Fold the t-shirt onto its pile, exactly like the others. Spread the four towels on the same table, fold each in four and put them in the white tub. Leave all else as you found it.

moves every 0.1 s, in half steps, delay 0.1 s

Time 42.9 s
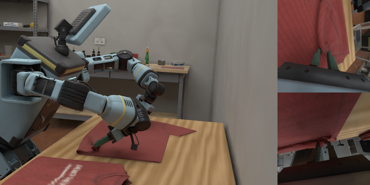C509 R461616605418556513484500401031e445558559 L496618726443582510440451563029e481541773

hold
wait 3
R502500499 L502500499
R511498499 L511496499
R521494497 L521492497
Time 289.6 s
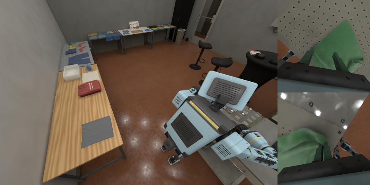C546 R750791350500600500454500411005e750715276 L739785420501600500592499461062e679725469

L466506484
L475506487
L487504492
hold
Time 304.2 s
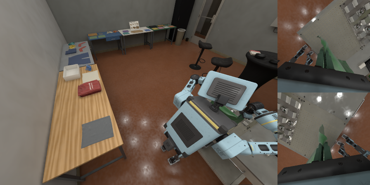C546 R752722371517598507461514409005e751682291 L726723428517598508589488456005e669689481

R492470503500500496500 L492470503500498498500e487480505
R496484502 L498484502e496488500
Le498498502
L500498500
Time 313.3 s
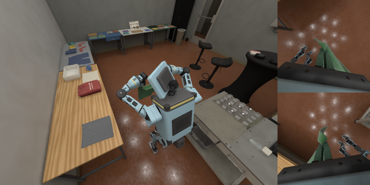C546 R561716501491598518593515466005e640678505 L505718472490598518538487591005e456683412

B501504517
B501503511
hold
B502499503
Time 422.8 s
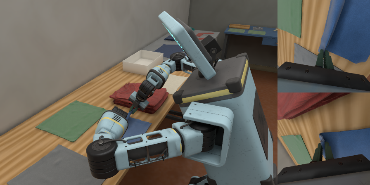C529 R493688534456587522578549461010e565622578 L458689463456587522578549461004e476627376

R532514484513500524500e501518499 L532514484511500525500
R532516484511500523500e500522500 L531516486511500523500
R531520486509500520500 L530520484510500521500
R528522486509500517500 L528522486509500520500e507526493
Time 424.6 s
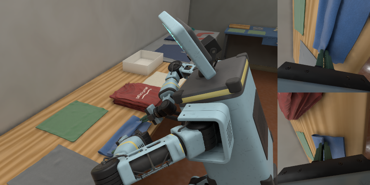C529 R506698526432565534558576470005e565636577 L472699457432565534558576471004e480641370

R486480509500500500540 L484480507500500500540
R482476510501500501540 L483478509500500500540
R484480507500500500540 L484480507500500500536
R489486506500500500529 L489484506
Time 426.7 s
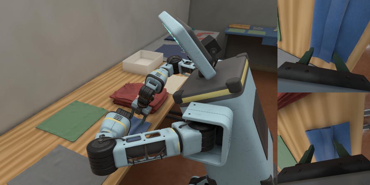C529 R499696522476596512586526457065e559626574 L470698465477597512586526456065e474629383

R497510483486500469500 L513508513484500470500
R501508487487500473500 L511508508487500473500
R503506491489500480500 L509508503490500479500
R501504493491500486500 L506506500493500484500e499498518
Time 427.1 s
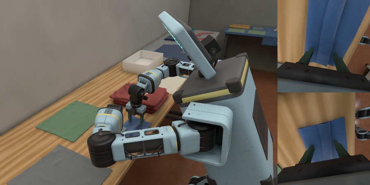C529 R498698518500600500590500455065e555628569 L473699468499600500589501455065e473630391

hold
R501502499
L500502500
hold
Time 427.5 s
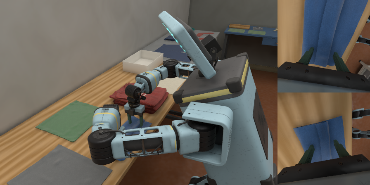C529 R499699517506600496589493456065e554630568 L474700468506600497589493455065e473630393

L503500500
R507500499 L507500496499500499500
R516502496501502499500 L514502491
R524502493 L523502486
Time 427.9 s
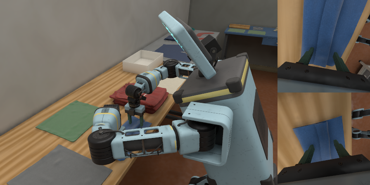C529 R499699517506600496589493456065e554630568 L474700468507600497589493455065e473630393

R530502490 L528502483
R535500490 L531502480
R537500488 L532502479
R537500488e509490511 L534500477
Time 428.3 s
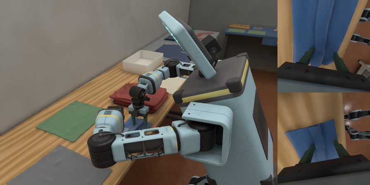C529 R506699515506600497589493455065e556630570 L480701464507600497589493455065e473631390

R540500488e509490511 L534500477
R540500488e511498511 L532500476
R538500490 L530498476
R540500491 L531500474
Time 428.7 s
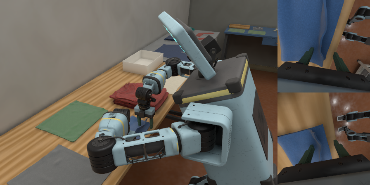C529 R514699513506600497589493455065e558628573 L487701459506600497589493455065e474631385

R540500488 L532502476
R541498487 L535500476e503494483
R541498487 L537498474
R537496488 L532496479
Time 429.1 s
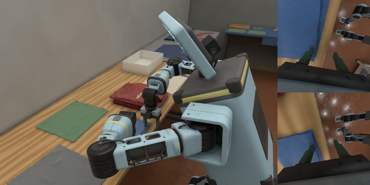C529 R523699510506600497589493455065e561629575 L495701453507600497589493455065e475631380

R528494491501500501500 L525494483501500501500
R520486494503500503500 L518486487501500504500
R516476496503500503500 L513476490501500504500
R511466497503500506500 L507468493503500506500
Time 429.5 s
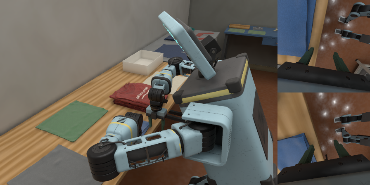C529 R530697508505600498589495455065e562628576 L501699449505600498589495455065e476630377

R507464499503500506500 L504464496503500506500
R503468500501500504500 L503468497501500504500
R500476500501500501500 L500476497
R499486501 L500486500
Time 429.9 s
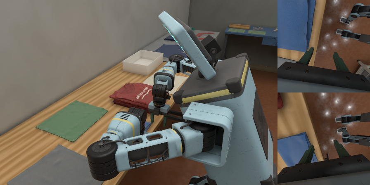C529 R532690508501600500589499455065e563624577 L502691448501600500589499455065e476627375

R500496500 L500496500500500500500
hold
hold
B501502500
B503507501
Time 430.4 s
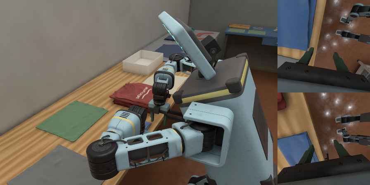C529 R531688508501600501589500454065e563623577 L502690448501600500589499455065e476626375

B505514501
B507521502
B510527502
B512530502
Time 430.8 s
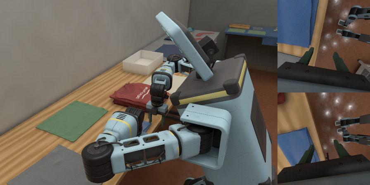C529 R527688504501600500589500455065e558623573 L497690444501600499589499455065e472626371

B512532502
B511532503
B511530503
L500500500 B510526502
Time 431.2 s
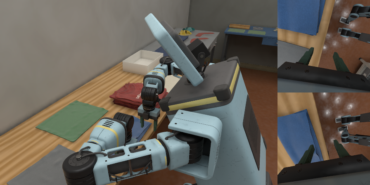C529 R515688493501600501590500455065e546623562 L486690433501600500590499456065e461626360

B508520502
B505513501
B502506501
hold
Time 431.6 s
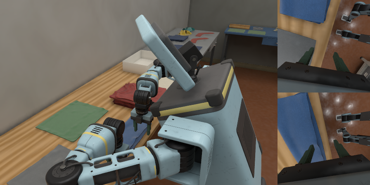C529 R507688486501600501590499456065e538623556 L478690425501600500590499457065e454626352

hold
hold
hold
hold
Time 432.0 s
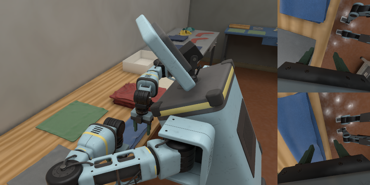C529 R508688486501600501590500456065e537623555 L479690425501600500590499457065e454626352

hold
hold
R494498494500492500497 L496496496
R487496490500484500500 L493492490
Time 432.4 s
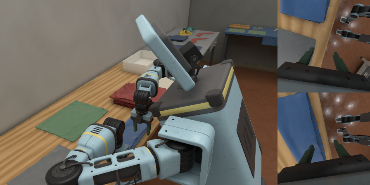C529 R507688485501600501590500457064e537623555 L478690425501600500590499457065e454626352

R482494485500478500500 L490486487
R477494480500472500500 L487484485
R473494479499468501500 L484482482
R473494479499466501500 L483480480500502500500
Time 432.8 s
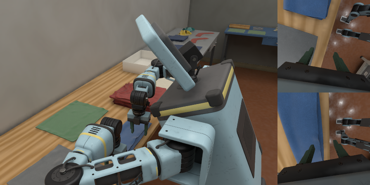C529 R503687482501600501597499475062e534622552 L476687422501600500590499457065e455625348

R473494479500466500500 L483480480
R470496479500466500500 L483482483
R470498479499464501500 L480480483
R473500479499466501500 L480480483501500501500
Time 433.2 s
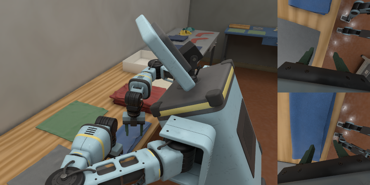C529 R496686477500600501600500501062e529622547 L472682418501600500590499456065e458623342

R473500479499466501500 L481482482
R472500480500466500500 L481482482499502501500
R472500480500466500500 L480480483
R473500482499466501500e484494479 L479480485500500500500
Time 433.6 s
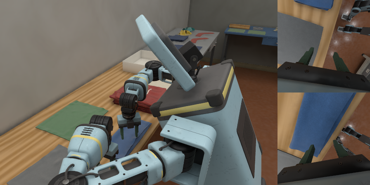C529 R490686473500600500596500528062e524622542 L468678414500600500589500455065e460621337

R473502482499466501500 L479482485
R473504482500464500500 L479482485
R473506482500464500500 L477480486
R472508483500466500500 L477480486
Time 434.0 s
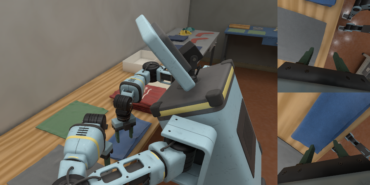C529 R484687469500600500585500553062e521622537 L463673410500600500589500455065e463619333

R472510483500466500500 L477480486
R473510482500466500500 L476482485
R473512482500466503500 L474482486
R473512485500466503500 L474480489
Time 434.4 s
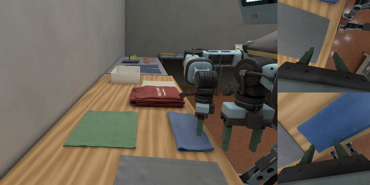C518 R565596419500600500530500595062e572531496 L571577358500600500600500498065e611526292

R483512476500468500500 L484482480
R484512478500472500500 L485486482
R488510485500478500500 L488490485
R494508489498484501500 L492492490
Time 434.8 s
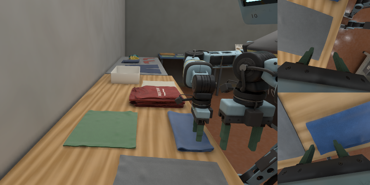C518 R562599414500600500507500600062e572533490 L568573354500600500600500498065e612525291

R495504493 L496494495
Le502490499
R500498500500500500500
hold
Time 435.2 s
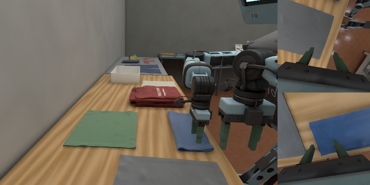C518 R561600413500600500502500600062e572534488 L567572353500600500600500498065e613524291

L500502500
hold
R500504500
R499508503
R499516504502500499500
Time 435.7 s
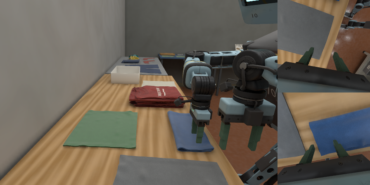C518 R561600413500600500502500600062e572534488 L567572353500600500600500498065e613523291

R500522506
R501528508503500501500
R499528509
R500522506
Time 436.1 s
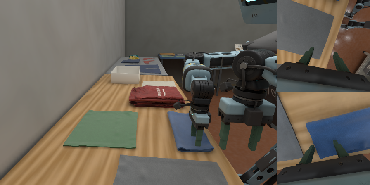C518 R561605414500600501502499600062e573536489 L567572353500600500600500498065e613523291

R499516504
R499510504
hold
hold
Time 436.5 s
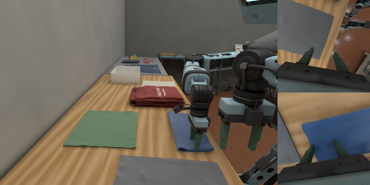C518 R561608415500600501502499600062e573538489 L567572353500600500600500498065e613523291

hold
R500502500
R500506500
R500508500
R500506500
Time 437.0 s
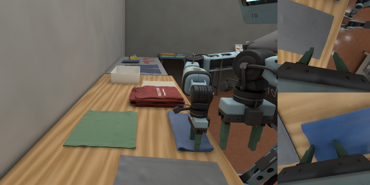C518 R561609415500600501502499600062e573538489 L567572353500600500600500498065e613523291

hold
hold
R501504504502500499490
R502506510500500500490
R500506513500500500493
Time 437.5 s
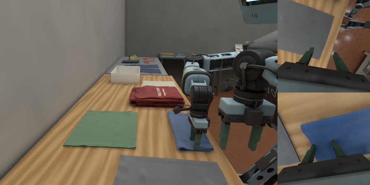C518 R561609416500600501502499600052e573538489 L567572353500600500600500498065e613523291

hold
hold
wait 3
R500506506500500500490
R500506511500500500490
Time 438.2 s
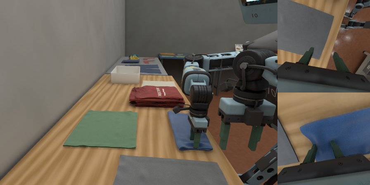C518 R561609417500600501502499600047e573538491 L567572353500600500600500498065e613523291

R500506513502500499490
R498506507502500499497
R499506504
hold
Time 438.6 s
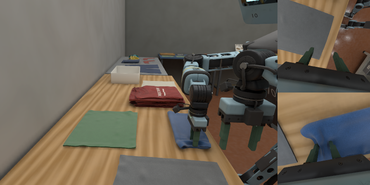C518 R561609418500600501502499600035e573538492 L567572353500600500600500498065e613523291

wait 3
R499506504500500500490
R500506511500500500490
R500506513500500500490
hold
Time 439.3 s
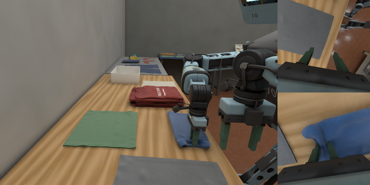C518 R561609419500600501502499600025e573538493 L567572353500600500600500498065e613523291

hold
R499506503502500499500
hold
hold
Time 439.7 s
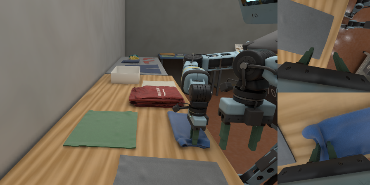C518 R561609420500600501502499600023e573538494 L567572353500600500600500498065e613523291

hold
R499506504500500500490
R500506511500500500490
R500506511502500499490
R500508506502500499492
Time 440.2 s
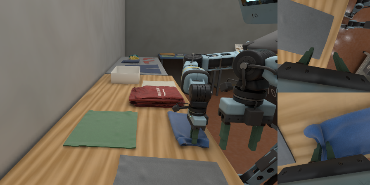C518 R561609421500600501502499600016e573538495 L567572353500600500600500498065e613523291

R499508503500500500493
R501506502500502500494
R501506502500502500494
R501506502500500500494
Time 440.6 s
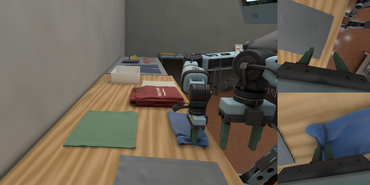C518 R561609421500600501502499600012e573538495 L567572353500600500600500498065e613523291

hold
hold
R499498503
R500492506
R501486508
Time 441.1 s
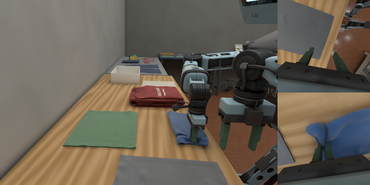C518 R561608422500600501502499600012e573538496 L567572353500600500600500498065e613523291

R502478510
R500472511
R499472509
R500478506
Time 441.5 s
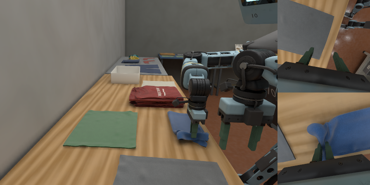C518 R561604424500600501502499600011e573535498 L567572353500600500600500498065e613523291

R499486504
hold
R500498500
hold
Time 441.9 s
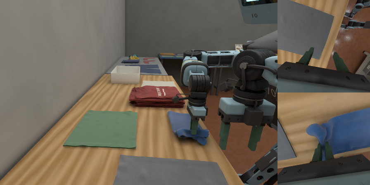C518 R561601425500600501502499600011e573534499 L567572353500600500600500498065e613523291

hold
R500490506498500501500
R500478513496500499500
R501470521494500500500
R501468525492500501500
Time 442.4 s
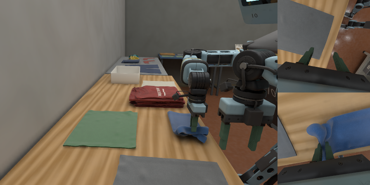C518 R561598427500600499502501600011e573532502 L567572353500600500600500498065e613523291

R500468530491500499500
R502472533489500500500
R500478536485500499500
R501486538483500500500
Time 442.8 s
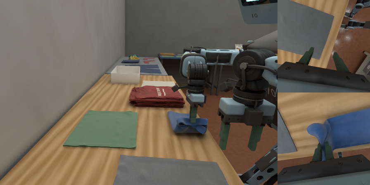C518 R561591434499600491502509600011e575530512 L567572353500600500600500498065e613523291

R501490542481500501500
R501492544478500499500
R501494544477500500500
R499496545477500500500
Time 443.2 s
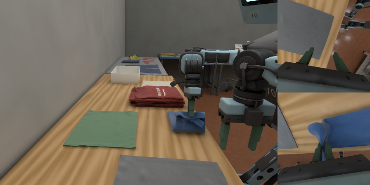C518 R562589443499597476502524597011e581532528 L567572353500600500600500498065e613523291

R499500545477500500500
R501502544475500501500e552512568
R501506544475500501500e559516568
R501508544474500499500e560522559
